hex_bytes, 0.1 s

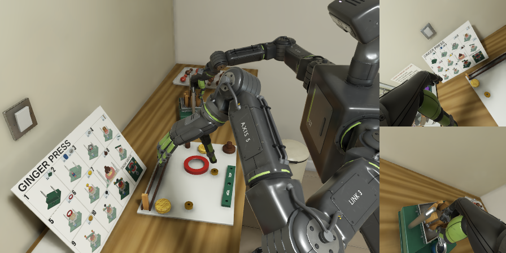R 32 605 1229, 0 100 2, -74 -2 68, 6, tips 15 32 124, 16 62 125, 7 45 62, -10 43 56, -22 42 51. L -8 429 535, 0 100 0, 99 0 -10, 96, tips 15 12 123, 21 -106 124, 4 -106 125, -13 -107 122, -28 -104 102. Base. Camera 736, -1 54 84, 100 1 0

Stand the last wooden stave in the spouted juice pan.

7FC7F67B3800800800E578008008008008008008008007F38008008007F380D800800800800800800800000800800800800800800800800800800800800800800800800800800
